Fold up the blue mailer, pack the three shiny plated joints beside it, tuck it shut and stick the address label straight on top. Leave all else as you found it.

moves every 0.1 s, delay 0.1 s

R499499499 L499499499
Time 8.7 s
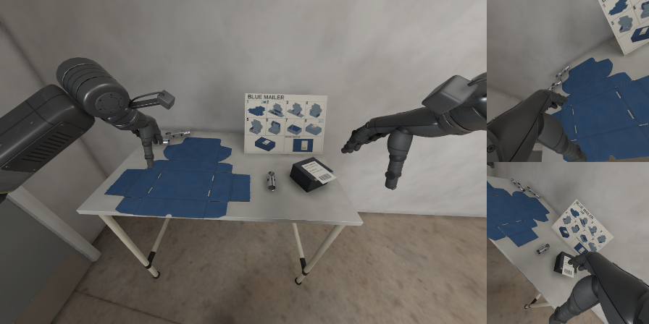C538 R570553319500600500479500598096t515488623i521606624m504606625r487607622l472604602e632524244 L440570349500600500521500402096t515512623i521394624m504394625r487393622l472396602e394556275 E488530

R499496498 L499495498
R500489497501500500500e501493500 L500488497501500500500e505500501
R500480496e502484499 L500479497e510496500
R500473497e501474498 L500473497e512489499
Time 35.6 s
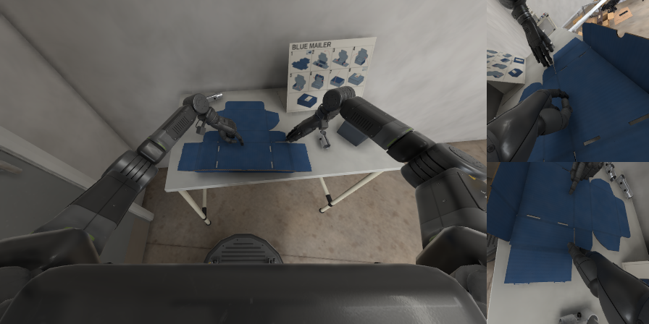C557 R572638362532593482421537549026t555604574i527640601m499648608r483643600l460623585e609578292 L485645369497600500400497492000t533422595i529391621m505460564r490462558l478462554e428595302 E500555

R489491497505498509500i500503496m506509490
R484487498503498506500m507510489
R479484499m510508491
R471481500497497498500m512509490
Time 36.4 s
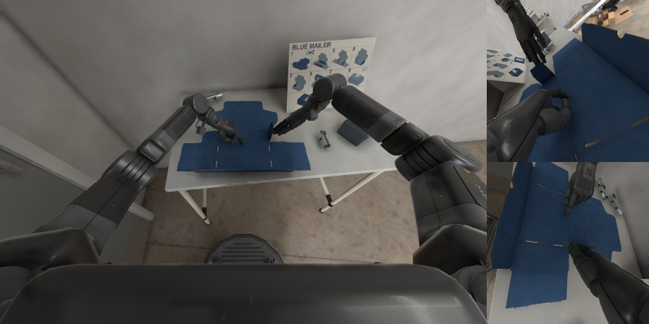C557 R554627362536591479421541546032t555604574i527642599m509658596r483643600l460623585e601575300 L485645370497600500400497492000t533422595i528390621m505460564r490462558l478462554e428595302 E500555

R464505501497500493500i499500499m503503495
R471516499498500497500m502503495
R478520499i501500500m500502496
R487522499i501503496m499501499 Li500501501
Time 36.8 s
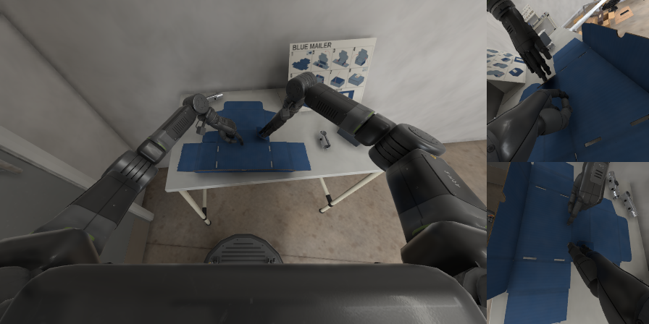C557 R542632363541588476424548545031t555604574i526640602m511658595r483643600l460623585e591576306 L485645370497600500400497492000t533422595i528390621m505460564r490462558l478462554e429595302 E500555

R493516499m498501499
R505493499m497501498
R516470500m497499500
R529464500m497498501
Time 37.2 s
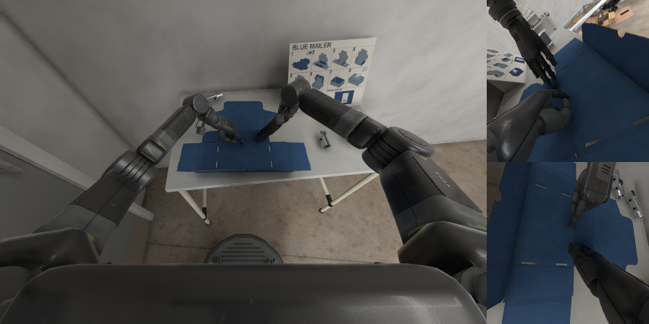C557 R543631363541588476424547545031t555604574i526640601m508658595r483643600l460623585e592576305 L485645370497600500400497492000t533422595i529390622m505460564r490462558l478462554e429595302 E500555

R536471499m496496505
R538480499
R533484497500501500500m499497504e522489490
R524484486503504504500m500498503
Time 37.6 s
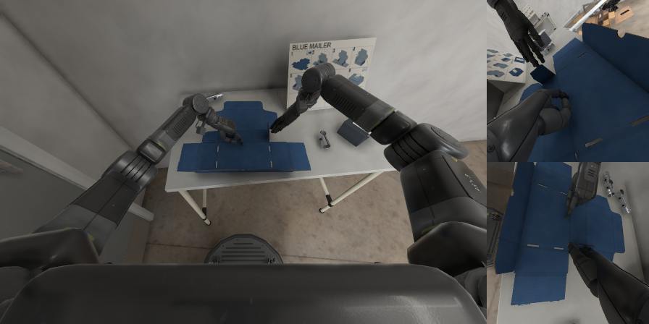C557 R558621362541588476424547545029t555604574i526640601m504654600r483643600l460623585e601571302 L484645370497600500400497492000t533422595i529391622m505460564r490462558l478462554e428595302 E500555

R514484472506508509500m500499502
R509487463508510511500
R507491460509510512500
R504497458510509512500
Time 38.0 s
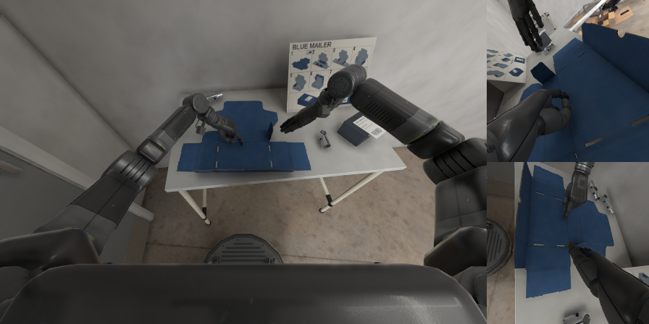C557 R561616349525595483425531559028t555604574i526640601m504653602r483643600l460623585e618571287 L484645370497600500400497492000t533422595i528391622m505460564r490462558l478462554e428595302 E500555

R502501455510509512500 Li501500500
R499505453510509511500
R498508453510508511500 Li501500499
R497510452511508511500
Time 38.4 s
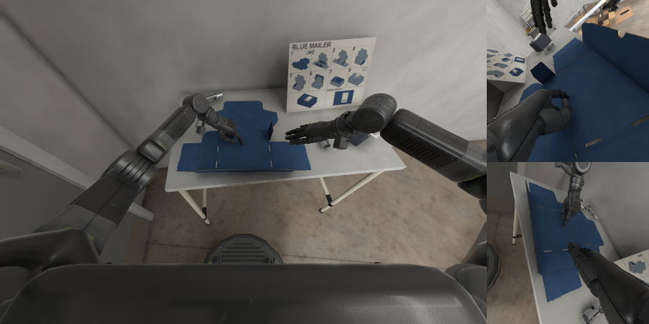C557 R561618331508600496430509571028t555604574i526640601m504653602r483643600l460623585e632569264 L484645370497600500400497492000t533422595i529390621m505460564r490462558l478462554e428595302 E500555

R498511453511507511500
R497510455510507511500 Li500501501
R497509458509507510500
R496506469506504508500
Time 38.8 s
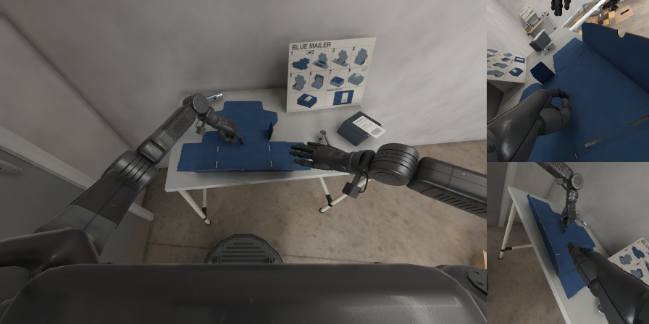C557 R560622314494599511438487578028t555604574i526640601m504653602r483643600l460623585e638558244 L484645370497600500400497491000t533422595i528390621m505460564r490462558l478462554e428595303 E500555

R497502485503501504500 Li501500500
hold
hold
Li502500501
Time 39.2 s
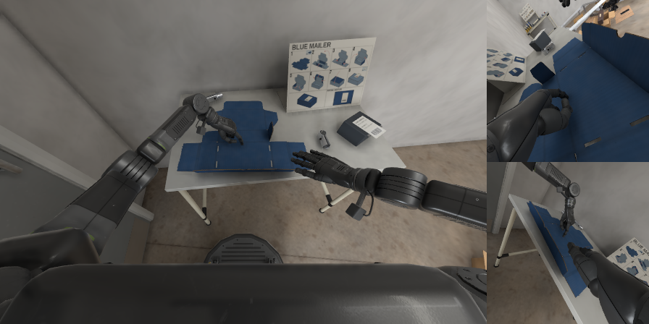C557 R559623310490599514440483578028t555604574i526640601m504653602r483643600l460623585e639555241 L484645370497600500400497491000t533422595i528390621m505460564r490462558l478462554e428595302 E500555

Li501501501
hold
R500500502 Li501500500
Li501501500
hold
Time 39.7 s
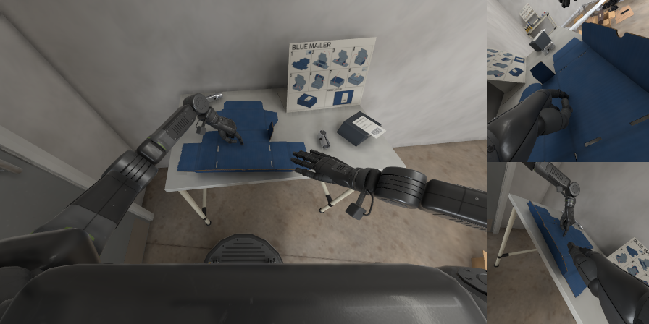C557 R559623310490599514440483578028t555604574i526641601m504653602r483643600l460623585e639555241 L484645370497600500400497491000t533422595i529389621m505460564r490462558l478462554e428595303 E500555

hold
Ri500500499r500501498 Li501502501
Rt501497503i501499501m500489510
Rt498491511i502488510m500444525r501471519l501489510
Rt492484516i503483513m501400501r505419513l507449520
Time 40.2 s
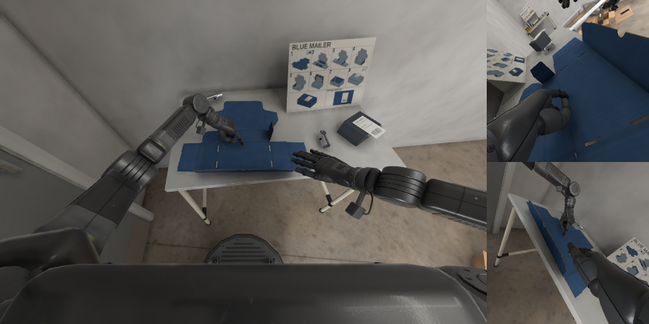C557 R559623310490599514440483578024t555602577i527637604m504645610r483641603l460623586e639555241 L484645370497600500400497491000t533422595i529389621m505460564r490462558l478462554e428595302 E500555

Rt482480515i502482512m501408455r507400472l516419494 Li501502501
Rt481485509i501487507m500450439r505434441l516433458 Li501503501
Rt487491504r502479452l514472453
Rt495497500i500497501l504497477
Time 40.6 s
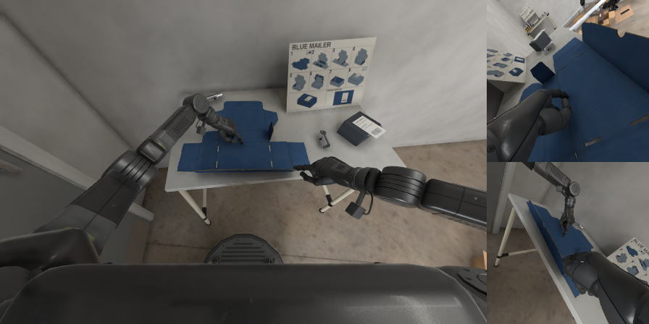C557 R559623310490599514440483578000t536581594i529612622m505540571r490537572l478537569e639555241 L484645370497600500400497491000t533422595i529390621m505460564r490462558l478462554e428595302 E500555

Rt499498500i500501499m500500497l500500493
R499503501i501502498r500501495l500500496
R499517503i501502499
R498532506i501503498
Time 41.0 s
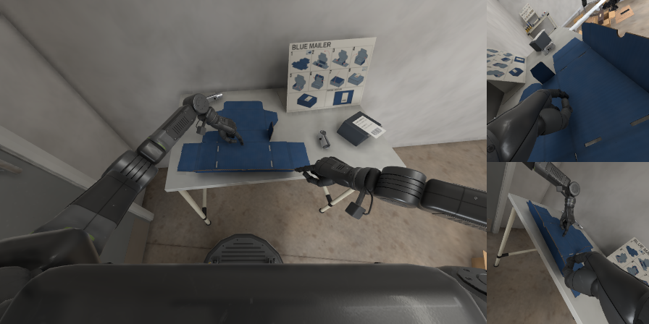C557 R559624311490599514439483578000t533579594i528607624m506540564r490537560l478537555e639557242 L484645370497600500400497491000t533422595i529390621m505460564r490462558l478462554e428595302 E500555

R498540507500499501500
R498539508i500504498 Li500503501
R500536509
R501530511500498500500
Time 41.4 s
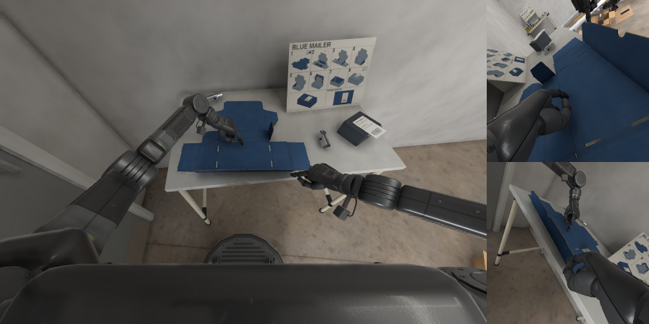C557 R559640313489598513439483577000t533578594i528606624m506540564r490538559l478537554e637568246 L485645370497600500400497491000t533422595i529390621m505460564r490462558l478462554e428595302 E500555

R502514517500494499500e496506515
R504499524500490499500
R504491528500487500500
R502491525500486500500
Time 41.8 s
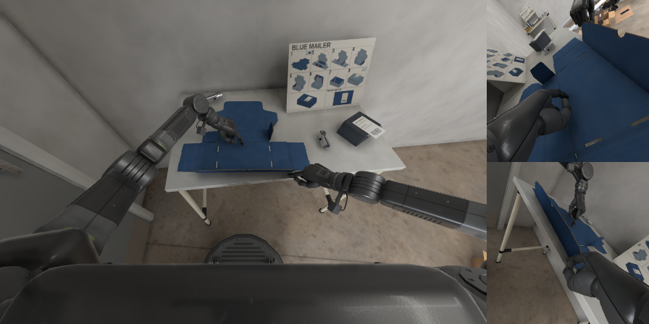C557 R560646321488599512431483571000t533578594i528606624m506540564r490538559l478537554e635568254 L484645370497600500400497491000t533422595i529390621m505460564r490462558l478462554e428595303 E500555

R499492524500486500500i501504498
R497493524500485500500i500504497
R496492525500484500500i500505497 Li501504501
R492492522501484501500i500506496
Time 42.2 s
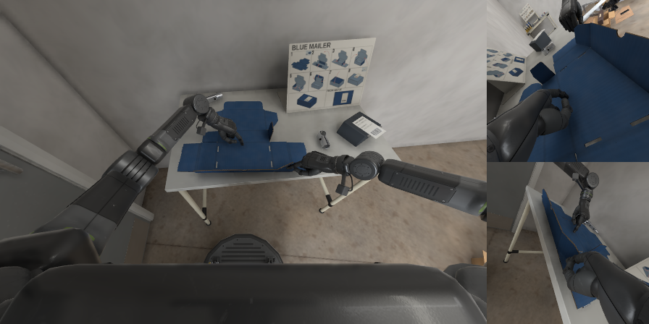C557 R560643331486599509418483555000t533578595i529605624m506540564r490538559l478537554e633568263 L485645370497600500400497491000t533422595i529390621m505460564r490462558l478462554e428595302 E500555

R489493519501486501500i500506495
R486495516500487500500i500507495e488507523 Li500504502
R485495516500488500500i501506494 Li500504502
R479495515500486500500i501506495
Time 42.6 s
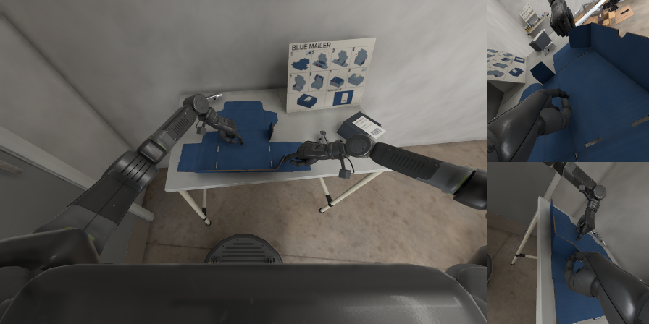C557 R556641339484598506409483537000t533578595i528609621m506540564r490538559l478537554e628572272 L484645370497600500400497491000t533422595i529390621m505460564r490462558l478462554e428595302 E500555

R472497514500483500500i501504496
R472498510503484499500i500504497
R479499505505488499500i500502499
R485500500507490499500
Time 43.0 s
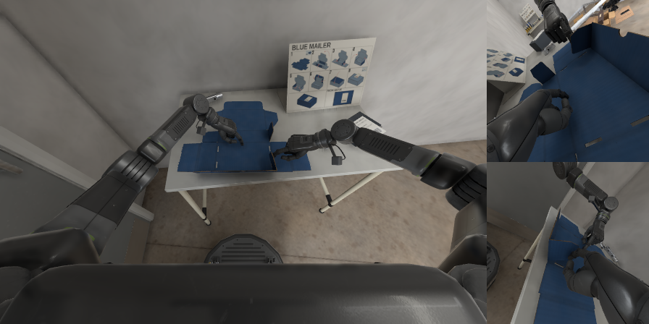C557 R545640344483598506403482515000t533578595i529613617m506540564r490538559l478537554e621576281 L485645370497600500400497492000t533422595i530390621m505460564r490462558l478462554e428595302 E500555

R486500499507490499500i500501501 Li499504501
R484502495507490499500
R482503491506491500500i501500501
R482506485504492500500i501500501 Li499504502
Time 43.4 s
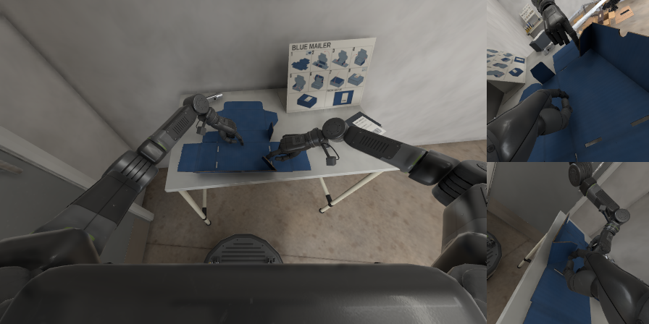C557 R540641343483598512402483501000t533578595i529613618m506540564r490538559l478537554e618578283 L485645370497600500400497492000t533422595i529390621m505460564r490462558l478462554e428595302 E500555

R486507483501494500500i501500501e499501501
R498502494498501500500i500499501
R511493510496509500500i500499501
R518488516495512500500i500499501
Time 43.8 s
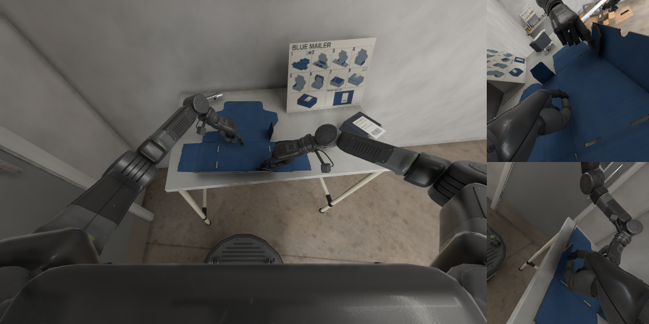C557 R537642340482598512402482498000t533578595i529612619m506540564r490538559l478537554e619577283 L485645370497600500400497492000t533422595i529390621m505460564r490462558l478462554e428595302 E500555

R518487511494509500500i500499502 L499505498
R517488506493508501500i500499502 L499498498
R518487504493507501500 L498488497
R524481501495508500500i500499500 L490475488500495502500
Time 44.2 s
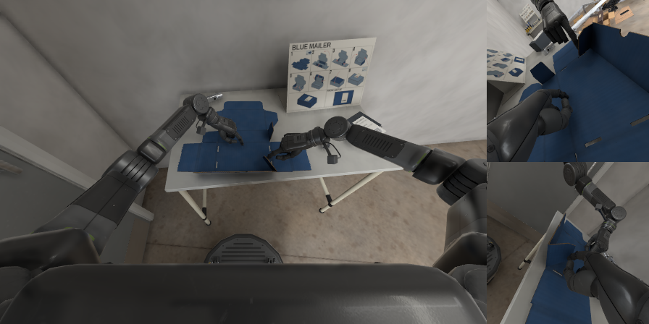C557 R544637344483598505402482513000t533578595i529611622m506540564r490538559l478537554e621574281 L485644369496600499400496492000t533422595i528392622m505460564r490462558l478462554e428595302 E500555

R529473496498509500500 L480465477501490500500i500499500
R513472498499511496500 L473462469501487498500i501497499e451503476
R487475505497512491500 L472462467501486497500
R465481515496512488500 L472467466500485497500
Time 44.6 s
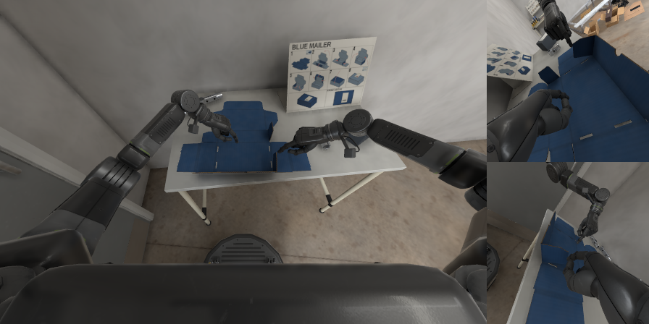C557 R552628344486599504405486527000t533578595i529610621m506540564r490538559l478537554e624568278 L477631360497600500403497478000t533422595i529391622m505460564r490462558l478462554e409596294 E500555

R458488521496512488500e473486541 L471474463500484496500i500499499
R457498525497510491500e467492541 L472483459501483496500
R458508527498507494500e462500539 L473491454502482495500
R459518526499505497500e460507534 L474497451503482495500
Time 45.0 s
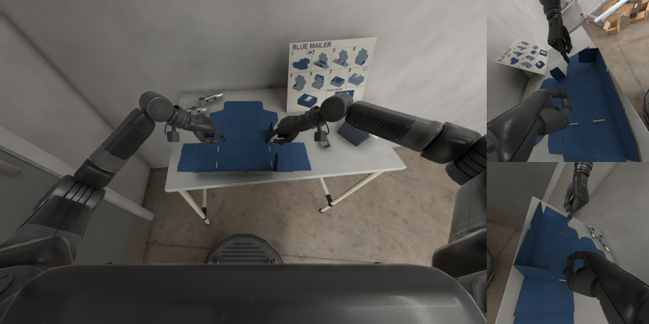C557 R536625353501600499409501541000t533578595i529610621m506540564r490538559l478537554e612564295 L466622345502600502410503456000t533422595i529390621m505460564r490462558l478462554e392596276 E500555

R463525525499504498500 L475501451503482495500
R471534520 L476503452503483496500
R481541513500502499500 L476504452503483496500
R491532506 L477503454503483496500e464451444
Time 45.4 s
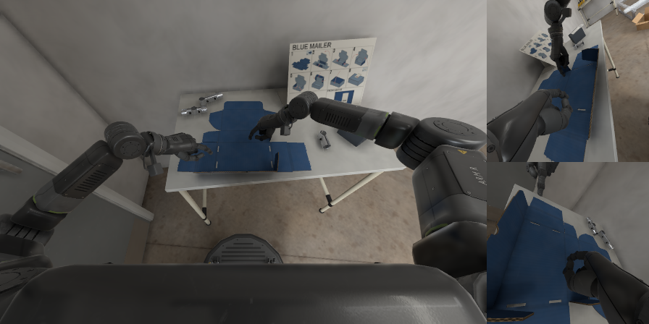C557 R523636363504600497411505545000t533578595i529610621m506540564r490538559l478537554e598571304 L456622325507599509425511435000t533422595i529390621m505460564r490462558l478462554e376590251 E500555

R497515502 L478502455503483496500e466427456
L485501466502488497500e476430476
L495501481500495498500
hold
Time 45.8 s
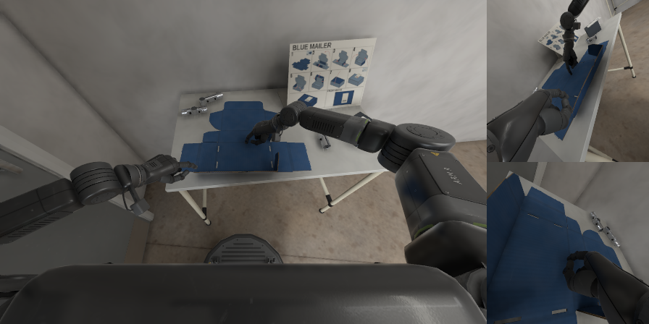C557 R521643365505600498411505546000t533578595i529610621m506540564r490538559l478537554e595573305 L448623310510598514440518422000t533422595i529390621m505460564r490462558l478462554e366565239 E500555

hold
hold
hold
hold
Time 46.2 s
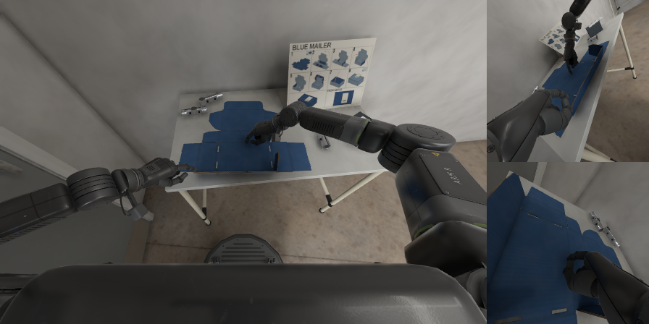C557 R521643364505600498411505546000t533578595i529610621m506540564r490538559l478537554e596573305 L448623310510598514440517422000t533422595i529390621m505460564r490462558l478462554e366566239 E500555

R502498498
hold
hold
hold
R501504500 L501516501
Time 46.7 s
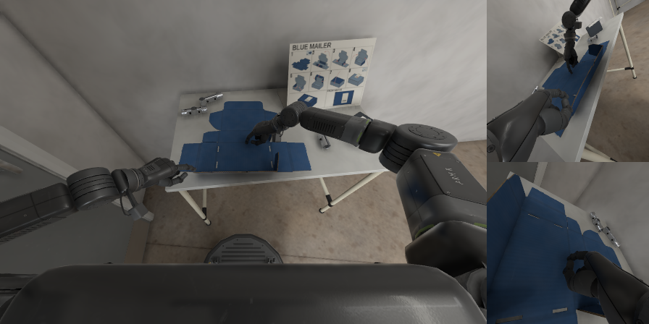C557 R521642364505600498411505546000t533578595i529610621m506540564r490538559l478537554e596573304 L448623310510599514441517421000t533422595i529390621m505460564r490462558l478462554e366566239 E500555

R500508500 L501533503
R500510499 L501543503
R500508499 L501542504500501500500
R501507499 L500538506
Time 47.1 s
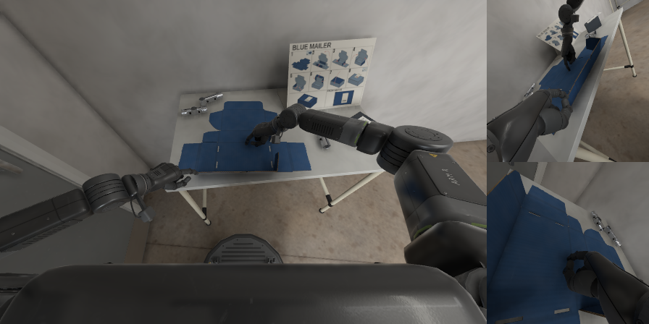C557 R521645364504600498411504546000t533578595i529610621m506540564r490538559l478537554e596575304 L448637311511599514440517422000t533422595i529390621m505460564r490462558l478462554e369579237 E500555

L499530512500501500500
L496513523500508500500
L493495533500515500500
L494487535501517501500
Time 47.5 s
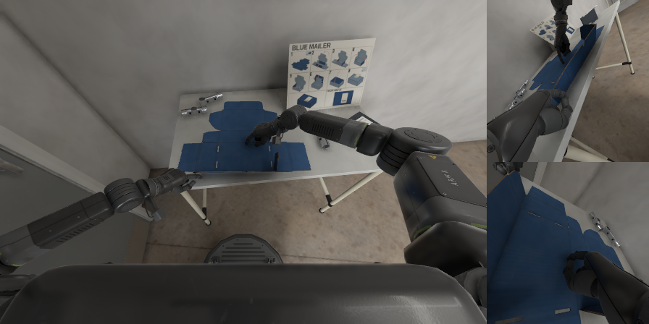C557 R521645365502600499411503546000t533578595i529610621m506540564r490538559l478537554e595575304 L447646318512599513434517427000t533422595i529390621m505460564r490462558l478462554e371582245 E500555

Ri500499501 L499488530500517500500
Ri500498501 L503490525500517500500
Ri500497501 L504490525500517499500
Ri500497501 L508491521500515499500
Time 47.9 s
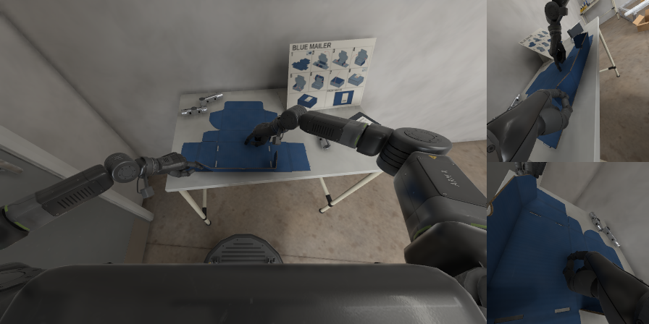C557 R521645365502600499411503546000t533578595i529612621m506540564r490538559l478537554e596575304 L446642330514599510418517445000t533422595i529391622m505460564r490462558l478462554e373583255 E500555

Ri500496501 L511492518500513500500i500498500
L513494516500513500500
L514495516500513500500i500497499
Ri500496502 L522495516500515500500
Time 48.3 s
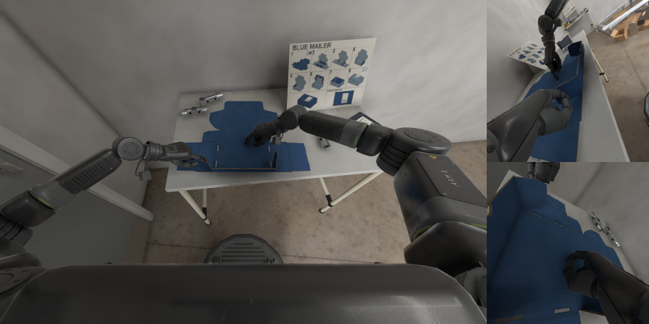C557 R521645365502600499411503546000t533578595i529611620m506540564r490538559l478537554e596575304 L451640338516598506408517464000t533422595i529391622m505460564r490462558l478462554e379589264 E500555

L528496515501517500500i500497499
Ri500495502 L527498510503515501500
L520500504506511501500i500497498
Ri499495502 L514501500507509501500i500496498
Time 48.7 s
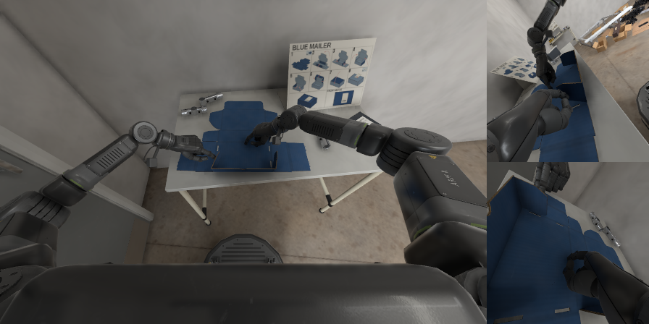C557 R521645364502600499411502546000t533578595i529611621m506540564r490538559l478537554e595575304 L460639342516598505403517483000t533422595i529390622m505460564r490462558l478462554e387593274 E500555

L514501498507510501500i500497499
Ri499494502 L516503495507510501500
Ri499494502 L519505491505509500500
L517508486503507500500
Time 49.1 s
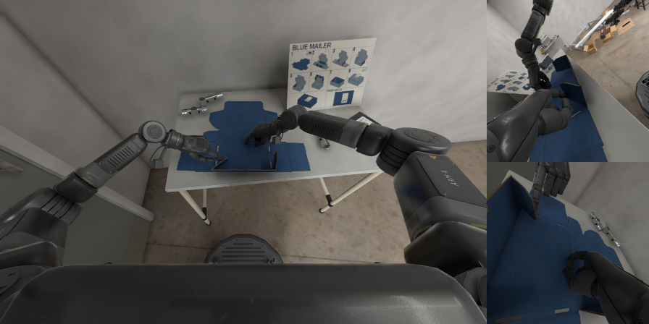C557 R521645364502600499411502546000t533578595i529611621m506540564r490538559l478537554e595575304 L467640341517598513402517500000t533422595i528388621m505460564r490462558l478462554e390595276 E500555

L511507485501505500500i501501500
L499500497498498500500
Ri499494502 L487491512496490500500
Ri499493503 L482486514495489500500i501501500
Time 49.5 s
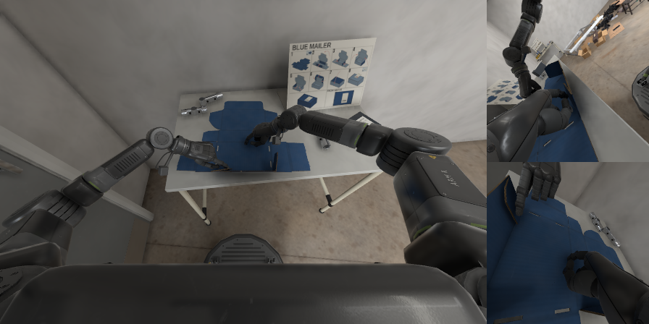C557 R521645364502600499411502546000t533578595i529611621m506540564r490538559l478537554e595575304 L469641339517598512402517500000t533422595i529389621m505460564r490462558l478462554e390595275 E500555

L482486509494491499500
L483487505493492499500i500501500
L481486503493492499500
Ri499494502 L475480499495492500500
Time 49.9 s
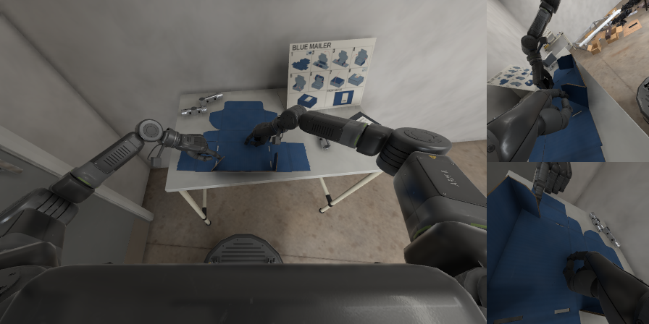C557 R521645364502600499411502546000t533578595i529610622m506540564r490538559l478537554e595575304 L461636342517598506403518485000t533422595i529390621m505460564r490462558l478462554e387592274 E500555

L470474496498491501500
L474473502498491507500
L483478509495491513500e495479512
L487481516494491516500
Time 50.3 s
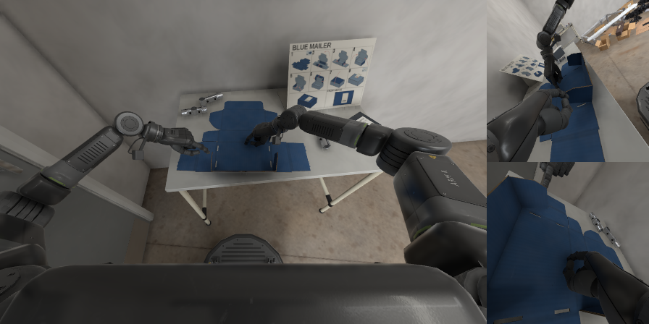C557 R521645365502600499411502546000t533578595i528610622m506540564r490538559l478537554e596576304 L450627343511599503405511472000t533422595i529390621m505460564r490462558l478462554e382584274 E500555

L486486518494491517500
Ri500494501 L485491520493491517500
L483497521493492517500
L480504523492493518500
